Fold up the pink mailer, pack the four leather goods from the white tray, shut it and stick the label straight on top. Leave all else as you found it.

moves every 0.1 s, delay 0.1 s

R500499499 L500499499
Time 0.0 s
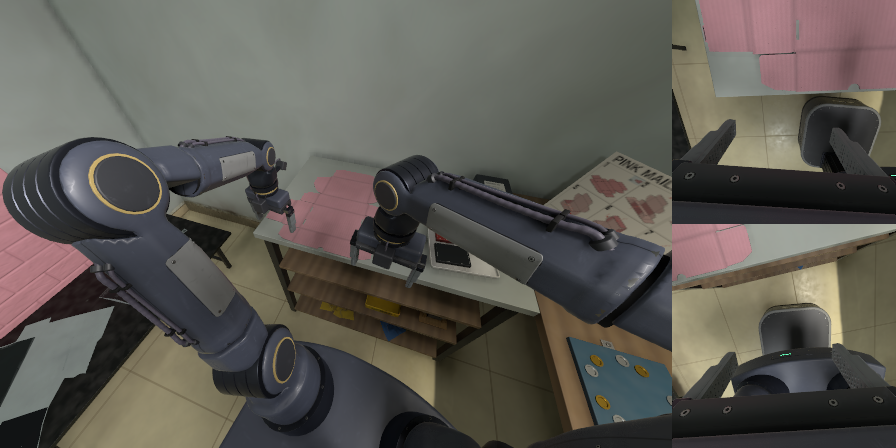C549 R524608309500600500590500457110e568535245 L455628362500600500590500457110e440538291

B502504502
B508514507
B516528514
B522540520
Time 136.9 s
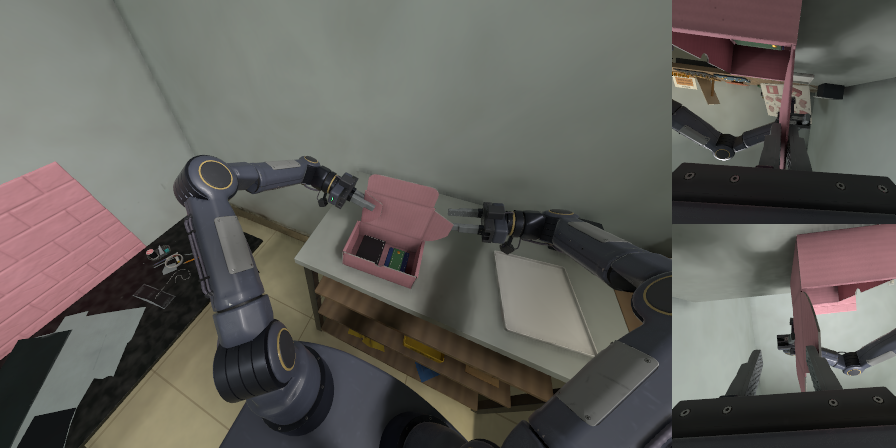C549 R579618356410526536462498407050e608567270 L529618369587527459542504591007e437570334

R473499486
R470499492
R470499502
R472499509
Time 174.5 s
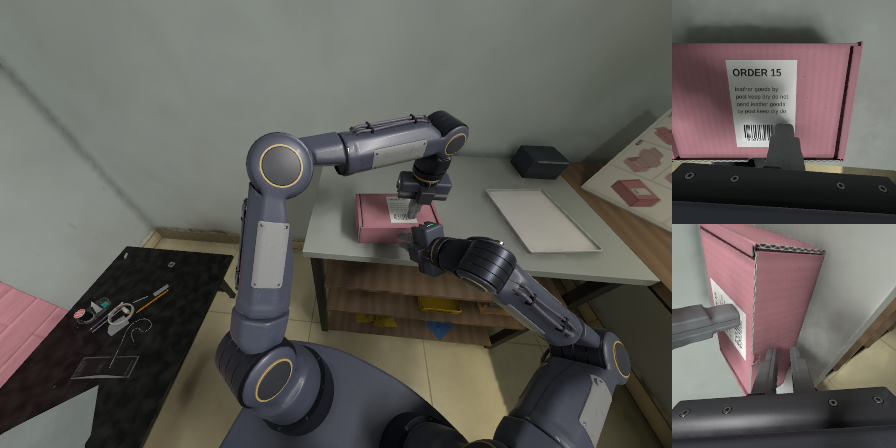C549 R544620340467562571526579444014e624626275 L551611352500600504600500491000e478552323

L499504488
hold
hold
hold
R504490494496503499540 L497486495498500500540
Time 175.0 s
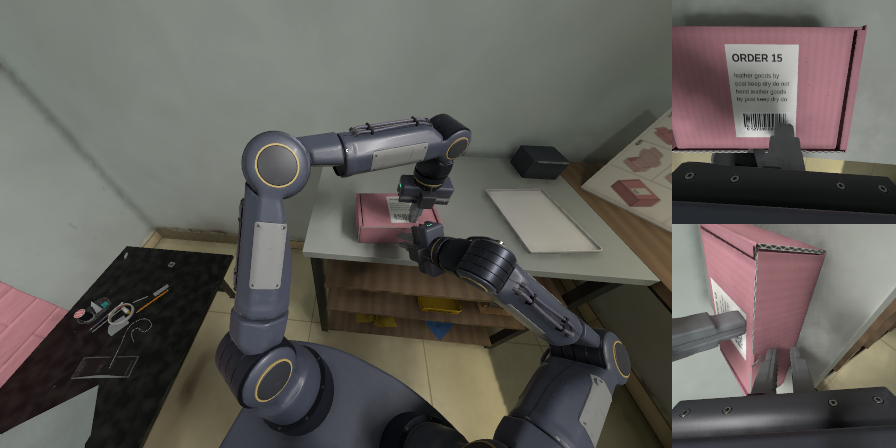C549 R544619340467562571526579444014e624626275 L551611350500600504600500491000e477551322

R509479488492507497540 L492470497498500500540
R518473487488508496540 L476465504500500499540
R527474492486509496540e500464499 L459472510500500500540
R532475495485509497540e503460490 L448478514500500500540
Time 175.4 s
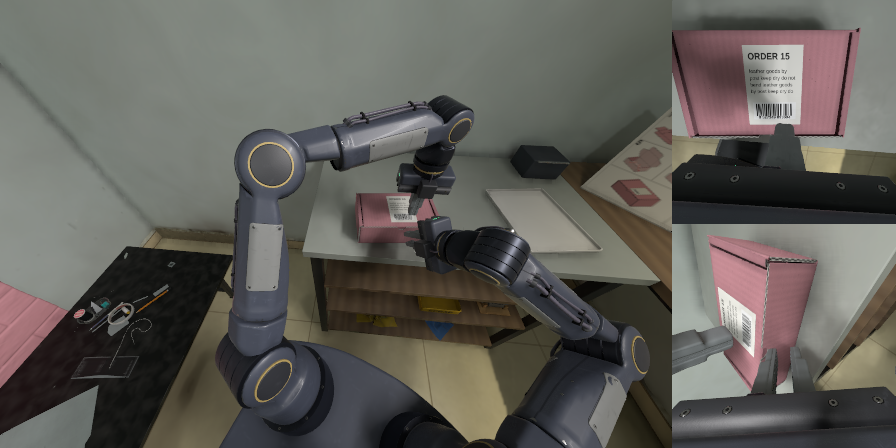C549 R548613337474570567524572434017e624615275 L547602350501600502600500491005e474549319

R531475495485509496529e504449481 L448481515500500500540
R532474494486510495500e502443475 L449482514500500500527
R530475494487510496500e498446475 L453484513
R526479495489509497500e495455478 L463488510
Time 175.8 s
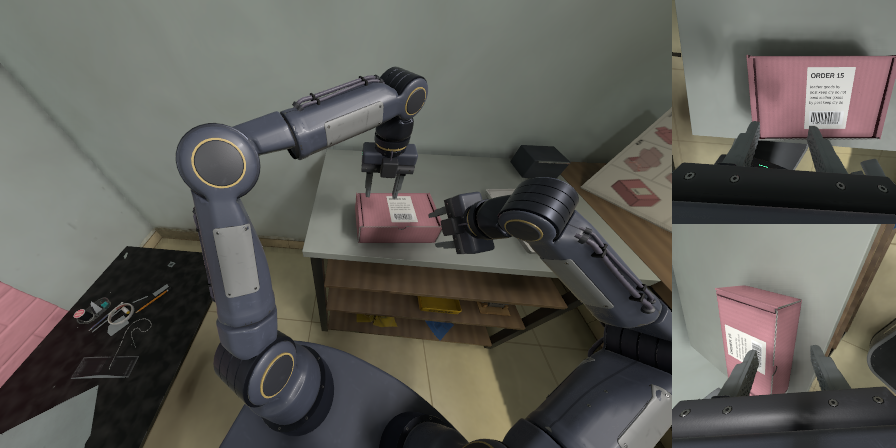C549 R561602335487584553517555418060e625595269 L526594356501600502600499491060e459545314

R519485497492506497500e494468484 L476492507
R510492498496503498500e496482491 L487495503
R503497499
hold
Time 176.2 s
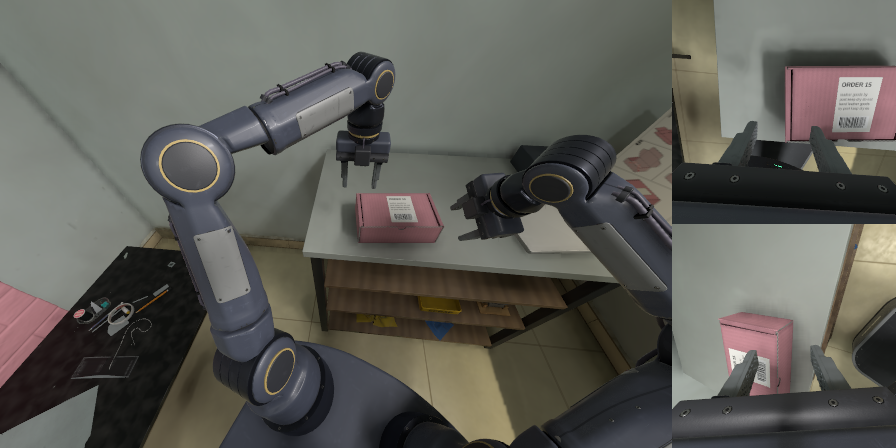C549 R570596333494590543511543411060e623580261 L515590360501600502600499491060e453543310

hold
hold
hold
hold
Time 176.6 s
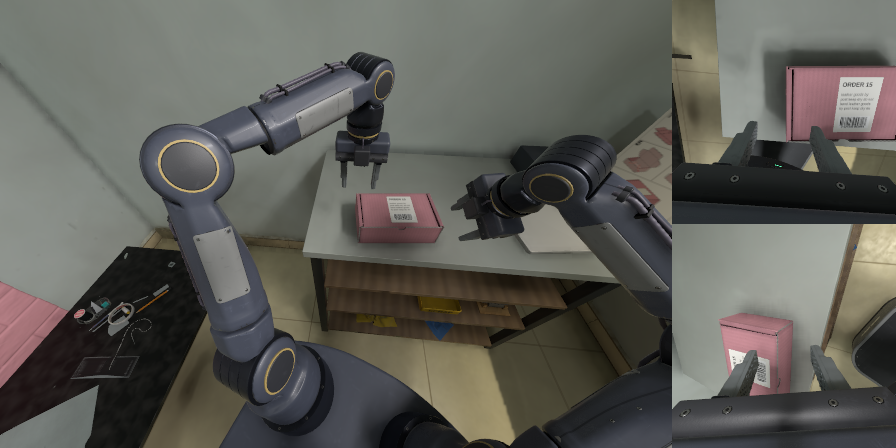C549 R570596333495590543511544411060e623580261 L514590360501600502600500491060e453543310

hold
hold
hold
hold
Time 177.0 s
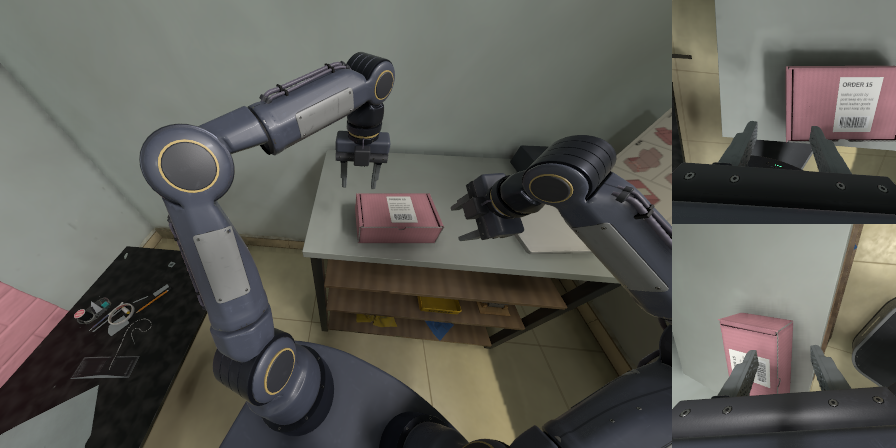C549 R570596333495590543511544411060e623580261 L514590360501600502600500491060e453543310

hold
hold
hold
hold
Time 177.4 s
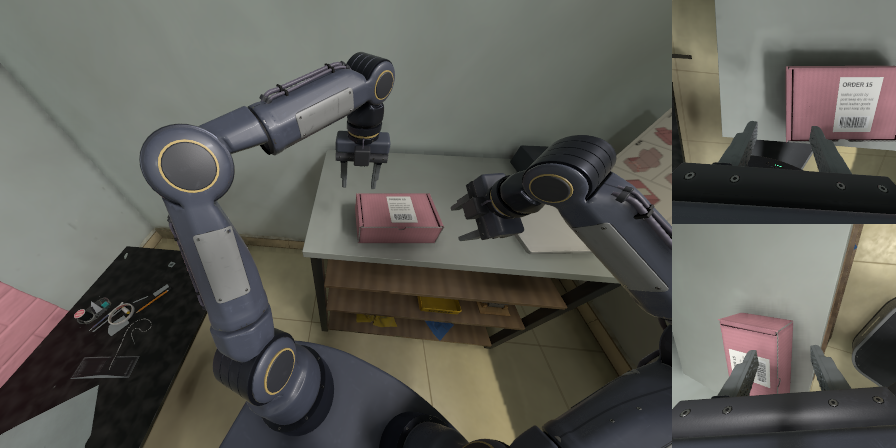C549 R570596333495590543511544411060e623580261 L514590360501600502600500491060e453543310

done
